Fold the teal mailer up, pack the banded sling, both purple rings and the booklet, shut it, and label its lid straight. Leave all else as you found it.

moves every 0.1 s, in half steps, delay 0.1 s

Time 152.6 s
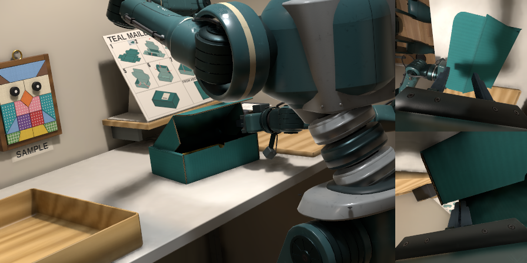C513 R516597673446517582416489447002e621597631 L503569654512598483443521579052e461507598

Re499524458
hold
hold
L500514500500500500508
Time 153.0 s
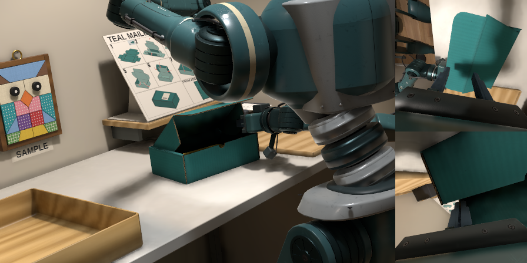C513 R516597673446517582416489447002e621600626 L503569654512598483443521579052e461507598

L502528498
L502536498e500510504
R500500500500500500524 L502536500
R502500500 L502536498
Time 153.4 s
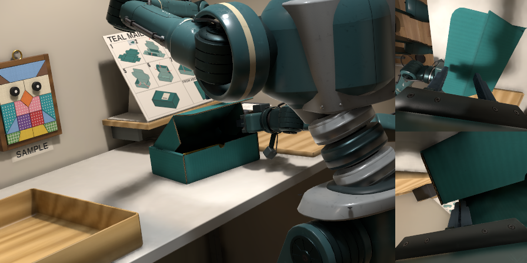C513 R516597673446517582416489447007e621600626 L503575653512598483443521579060e461509598

R502500498500500498500 L502534498
R502500498502500498500 L500522498
R506500494502500496500
R530492470
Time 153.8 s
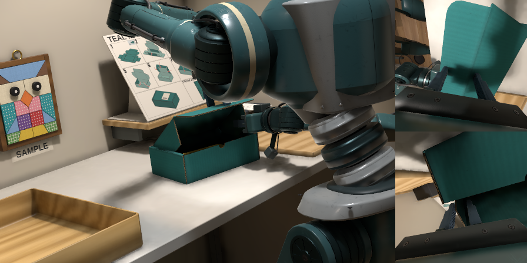C513 R517597673447517583416491447026e621600625 L504580653512598483443521579060e460512599

R556484452498498500500
R570486477492494501500
R569490517482492501500
R550492548474488500500e570438550
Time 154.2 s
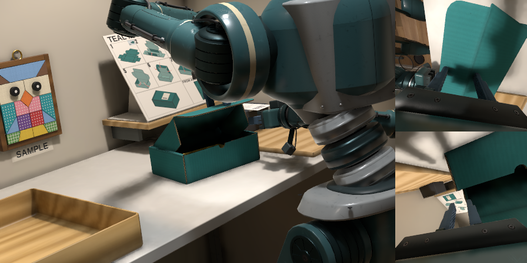C513 R530594669444523579417488445026e636596625 L504580653512598483443521579060e460512599

R527492558468486499474e551432564
R513492565466484499500e535430567
R507496567464484499500e527430562
R503496568464484501500e518430558
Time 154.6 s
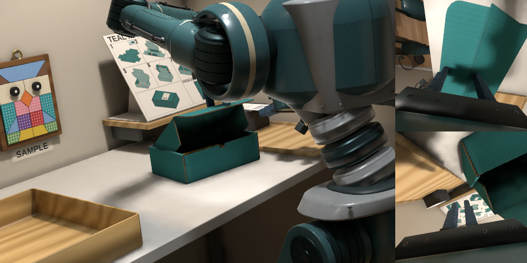C513 R534593682436541565424474441007e644581638 L504580653512598483443521579060e460512599

R497496566464484501500
R483498563464484501500
R471502558464484501500
R462506555464484501500
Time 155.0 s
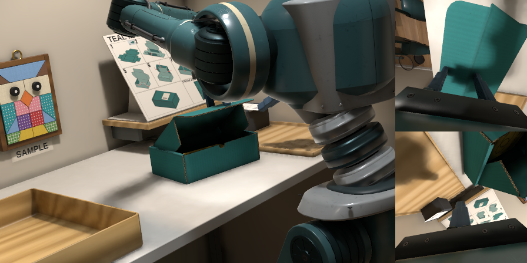C513 R531593696429554544431458441000e642570649 L504580653512598483443521579060e460512599

R456506551464484499500
R450508544464486499500
R445512538464484501500
R440520525464484501500
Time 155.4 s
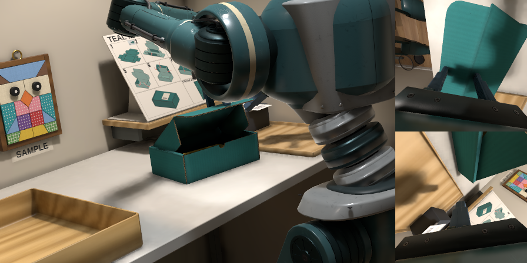C513 R522594704425562524437445445000e633566656 L504580653512598483443521579060e460512599

R435524515464484501500
R431528507464484499500
R432530503466486499500
R431534490470488500500
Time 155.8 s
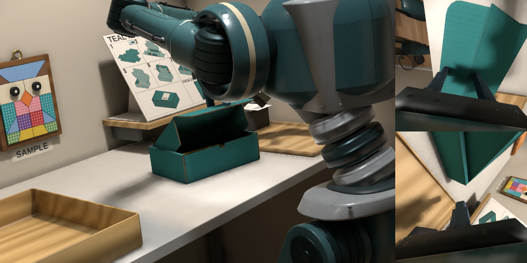C513 R506599707424565494444430455000e606566661 L504580653512598483443521579060e460512599

R430538476476490500500
R427546458
R432546450496500500500
R461532463
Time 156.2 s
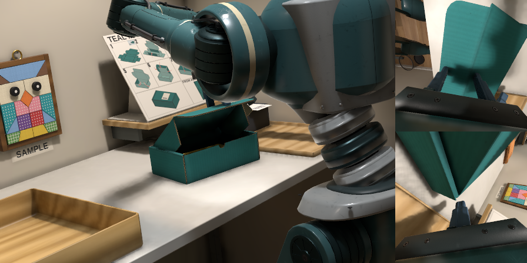C513 R491608699424563483446425461000e589568658 L504580653512598483443521579060e460512599

R491512481
R509502489
R509500489
hold
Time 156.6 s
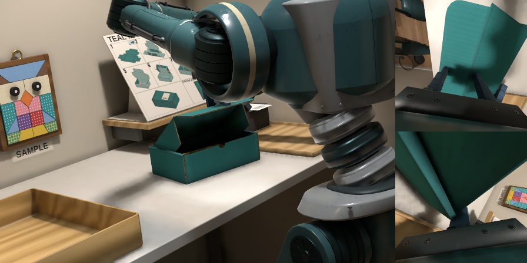C513 R490609696424563484446425461000e591570658 L504580653512598483443521579060e460512599

hold
hold
L500504502506502504511
L498510504509502507515
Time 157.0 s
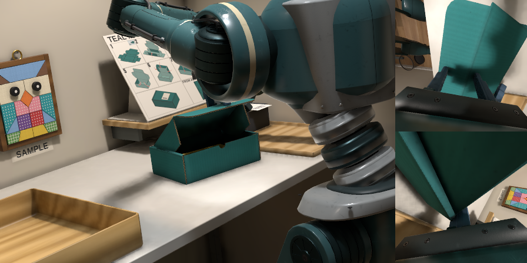C513 R491609695424563484446425461000e592570658 L504580653511598484443519580065e460512599

L496514504511502507500
L496516504511502507500
R500500500 L498516504511500509500
L498516504513500511500
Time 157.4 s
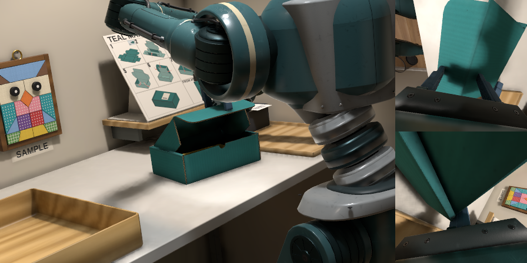C513 R491609695424563484446425461000e592570657 L503583654505600492443510582075e460511598

L498514504517500511500e502480494
L498514506519500512497
L498512506519500512500
L498512506517500513493
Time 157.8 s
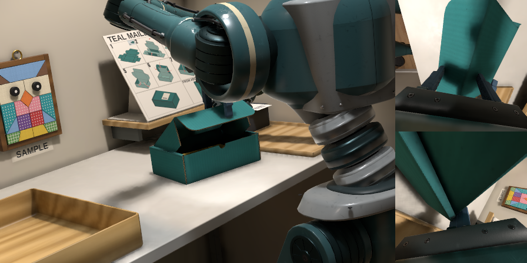C513 R491609695424563484446425461000e592570657 L503586655497600504443495582073e460507597

L496512506519500514500
L495512508519500514495
L495510508519500512500
L495512508517500511492
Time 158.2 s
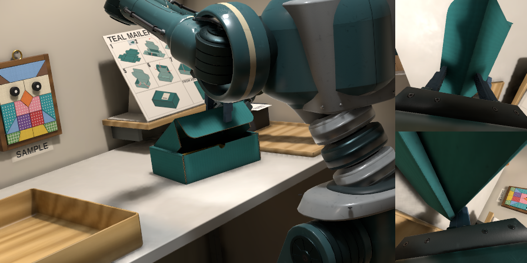C513 R491609695424563484446425461000e592570658 L502588655488598517444479580065e461504596

L493514509517500511500
L493516509517500513492
L493516511519500514500e517490507
L493514511517500511500e517490507
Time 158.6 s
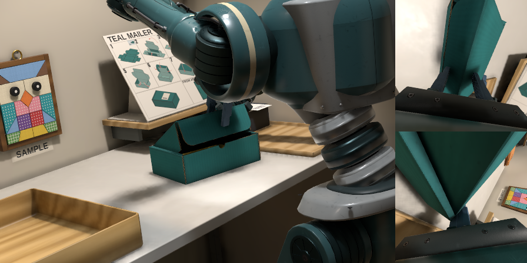C513 R491609695424563484446425461000e592570658 L501590657479593529447464577051e464502597

L493508509511500507500
hold
hold
L498510506502498502503
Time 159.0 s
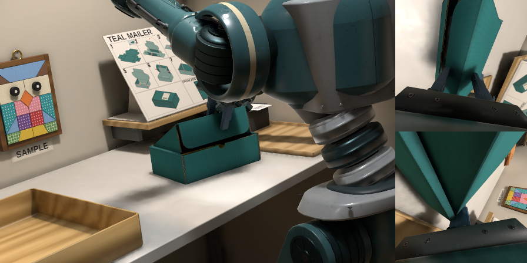C513 R491609695424563484446425461000e592570658 L501591657477591534448459575051e465501598

L495516508504498502508
L498520506
L498518502502500500503
L498520502
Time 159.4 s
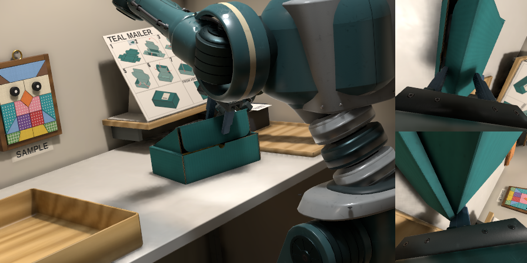C513 R491609695424563484446425461000e592570658 L501594658476591535448458574063e466503599

L498520500500500500517
L500518498496500500500
L502512496492498497500
L509508491489500493500
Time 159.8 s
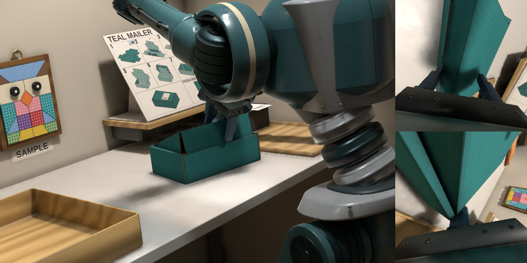C513 R491609695424563484446425461000e592570658 L501598657477592532447461575080e465506600

L511502485483500489500
L509502485481500486500
L507506487479500486500
L507510487477500484500
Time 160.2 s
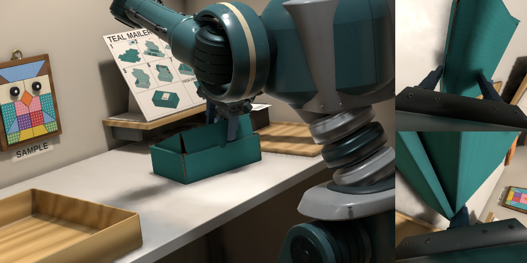C513 R491609695424563484446425461000e592570657 L503598655485597521445475579081e463508599

L505508492479500484500
L504510494479500486500
L502514494479500486500e498524506
L502518494483500489500
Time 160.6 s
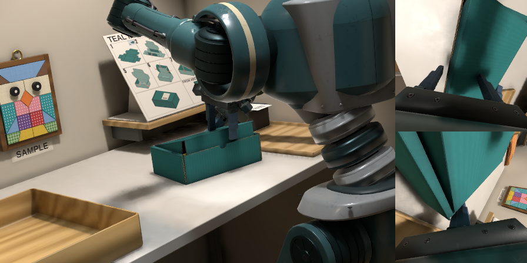C513 R491609695424563484446425461000e592570657 L504599654495600507443492582080e461513599

L502522496487500491500
L500524498
L500522498494500498500
hold
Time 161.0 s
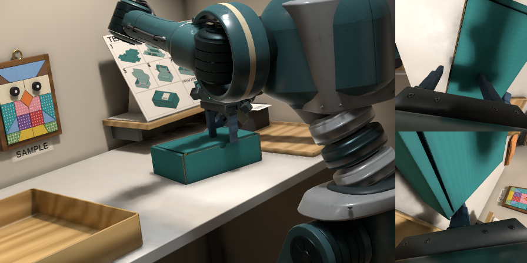C513 R491609695424563484446425461000e592570658 L504603653499600501443499582080e461517601

R500500500
hold
hold
R530482522500504502532 L500490498500484500462
R559462543500510506500e557490515 L500474498500468498500
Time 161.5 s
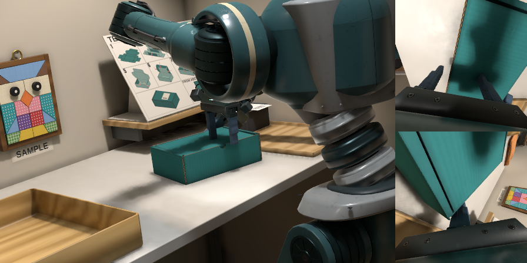C513 R491609695424563484446425461000e592570658 L504604653500600500442500581080e461517601

R571456546499520512500 L498464500500462498500
R562462533497528516500 L492464499500462500500
R560468525496534520500 L482472501500460500500
R563468521496534520500 L474476504500460500500e493480487
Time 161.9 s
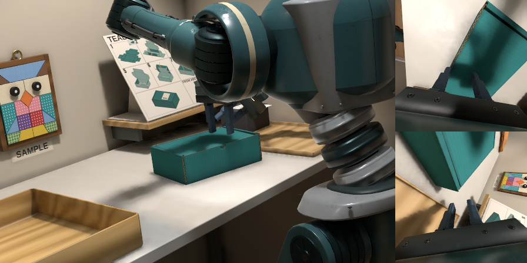C513 R506600705416554499448419473032e612572658 L502596653500600500419500559042e460512598

R565470515496534520500 L467482505498462500500e493486489
R565472513498534520500 L465486505498462500500e491490489
R567476515498534520500 L463490505500462500500e489490487
R569480517496534520500 L466490503500462500500
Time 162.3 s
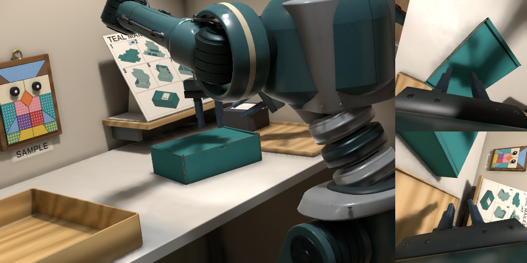C513 R520594708412542520455412488032e630574653 L495593654500600500406500534042e458509596

R568484523496532522500 L465488505500462500500
R568490527496532522500 L465488505500462500500
R566498533496534520500e550496472 L465488505500462500500
R565502535498534520500 L465490505500462500500
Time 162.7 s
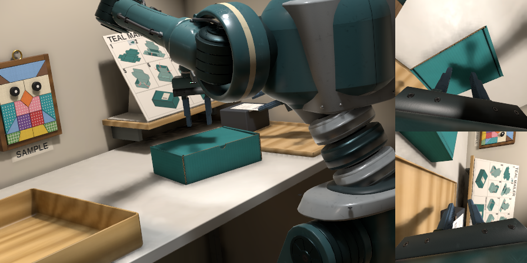C513 R535592714414530541467406501032e643573646 L488590655500600500400500507042e456508593

R565504537498534520500 L465490505500462500500
R565506539497534518500 L465488505500462500500e495488490
R561508545497532518500 L465488505500462500500
R554514552497532518500 L465488505500462500500
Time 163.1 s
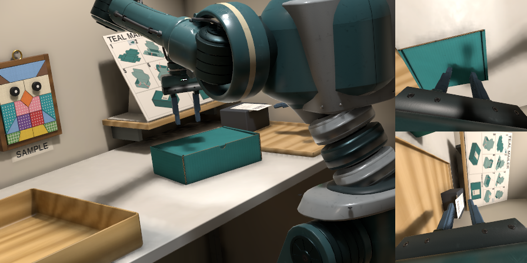C513 R549593723423520560481402509032e646580638 L480588656500600500402500478042e454506591

R513528565497520512500 L465490505500462500500
R470538570 L465488505500462500500
R470522552502502500500 L463490505500462500500
R488508519 L467490505500466500500
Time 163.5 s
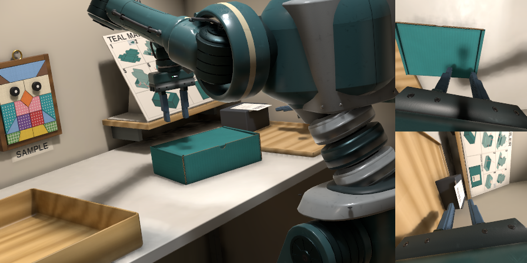C513 R547599736428517567488401511032e638580644 L473586657500600500412500452042e453506589

L480492502500478500500
hold
hold
hold
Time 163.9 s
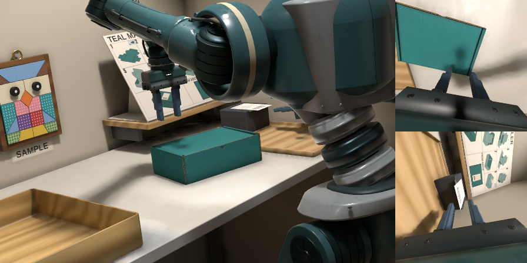C513 R547599736428517567487401511032e638580644 L470585658500600500417500444042e452506589

hold
hold
L502500500
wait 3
R487508509500500500494
R476514520
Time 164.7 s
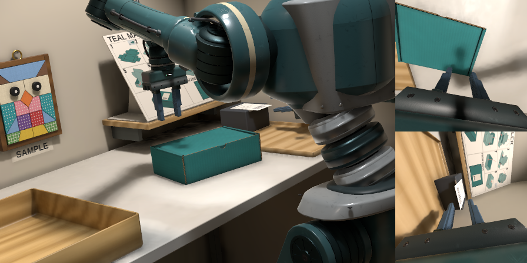C513 R546600736428517567487401511031e637580644 L471585658500600500417500444042e452506589

R470514526
R472510526
R472508526 L500498500
R474506526498500500500
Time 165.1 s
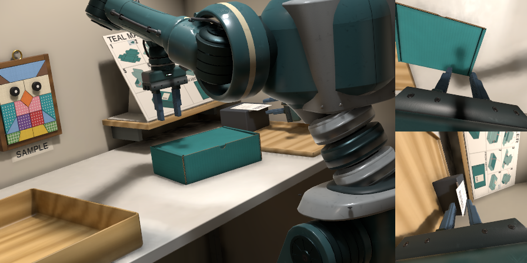C513 R540602742428517567487401511026e631573652 L470585658500600500417500444042e452506589

R485502517
hold
R500502500500500500500
R500500500500500500474
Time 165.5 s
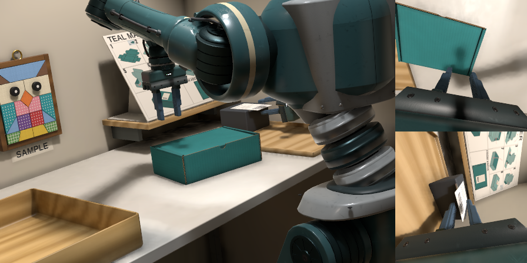C513 R538602744428517567487402512026e628571655 L471584658500600500417500444042e452506589

R500500500
hold
hold
hold
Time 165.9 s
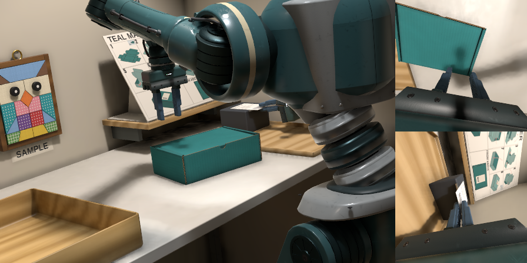C513 R538601744428517567488401511001e628571655 L471584658500600500417500444042e452506589

hold
hold
hold
hold
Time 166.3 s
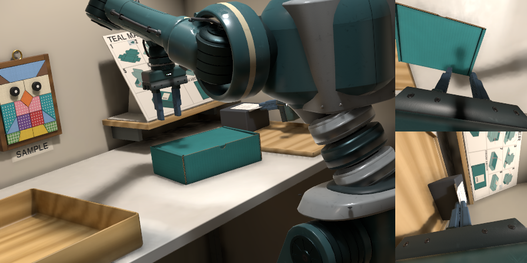C513 R538601744428517567488401511000e628570655 L470584658500600500417500444042e452506589

hold
hold
hold
hold
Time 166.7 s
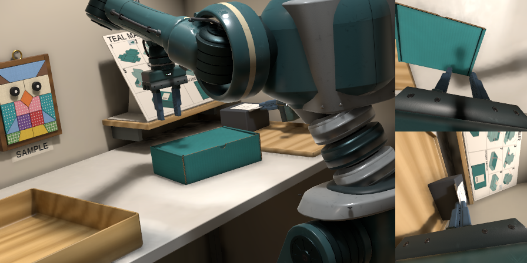C513 R538602744428517567488401511000e628571655 L470584658500600500417500444042e452506589

Re498508496
Re497514492
hold
Re498510494
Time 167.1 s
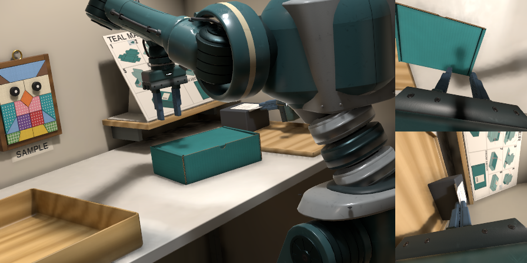C513 R538602744428517567488401511000e628572654 L470584658500600500417500444042e452506589

hold
Re498510496
hold
Re498508496
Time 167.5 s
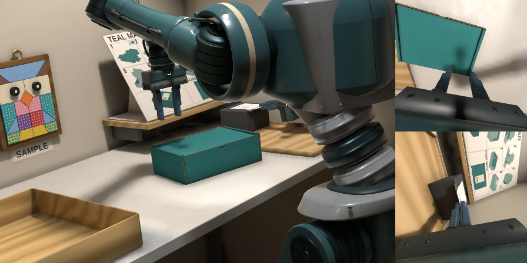C513 R538602744428517567488401512000e628574653 L470584658500600500417500444042e452506589

hold
hold
R502496496
R504486494
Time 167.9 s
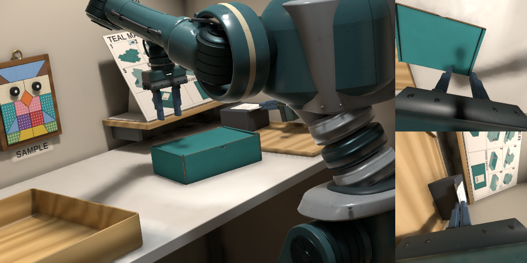C513 R538601744428517567488401512000e628574653 L470584658500600500417500444042e452506589

R509480489
R511480489
R513486487
R513486487
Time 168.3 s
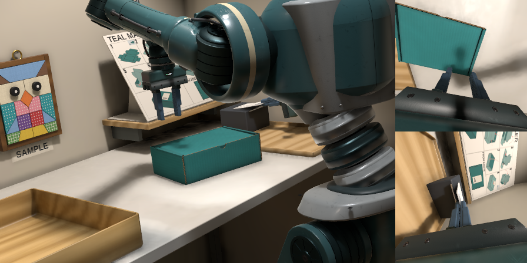C513 R540598741428517567487402512000e632574651 L470584658500600500417500444042e452506589

R515488485500498500500e524488496
R517482483e529486494
R529476464e548490480
R539470441e565498463
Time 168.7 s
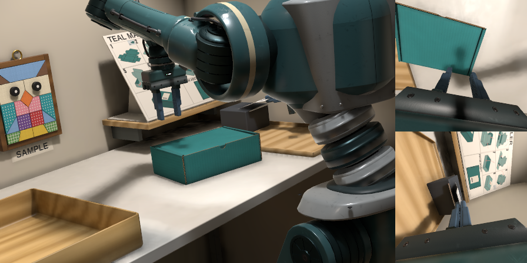C513 R545594737428518567487402512000e639573649 L470584658500600499417500444042e452506589

R520470425502502500500e552514456
R487480415
R465488415500504500500
R456492416500508500500
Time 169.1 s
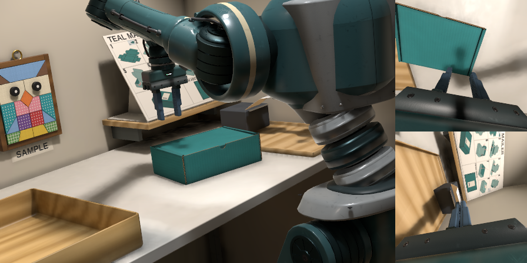C513 R544590720429518568487402512000e646578640 L470584658500600500417500444042e452506589

R454494418500508500500
R456494418500508502500e467556457
R456494420502508502500e463554459
R452496418502508500500e455554456
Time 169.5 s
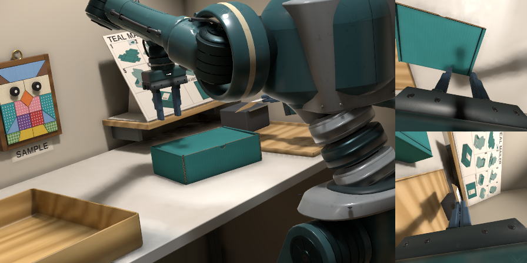C513 R535588702433517572488401512000e640590630 L470584658500600500417500444042e452506589

R448500420500508500500e445552456
R446500423500508500500e439548455
R444504427500508500500e434546453
R442506427500508500500e430542448
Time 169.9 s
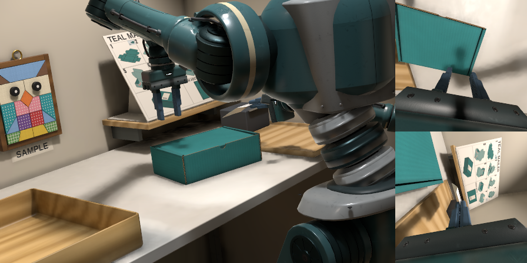C513 R524588686438517576489401513000e627601621 L470584658500600500417500444042e452506589

R440506427500508500500e426538446
R440506427500506500500
R439506429500506500500
R439506429498508502500e430516440
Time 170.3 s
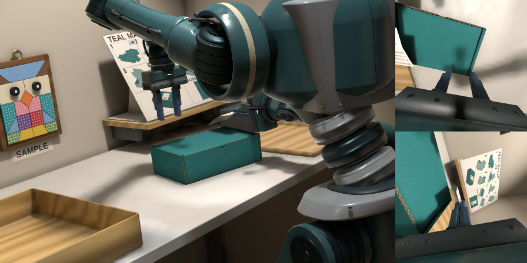C513 R513589672441517579489401513000e615606612 L470584658500600499417500444042e452506589

R440506427498508502500e437508461
R443506431500506500500e448500494
R465502457e469498510
R487500485e489498507
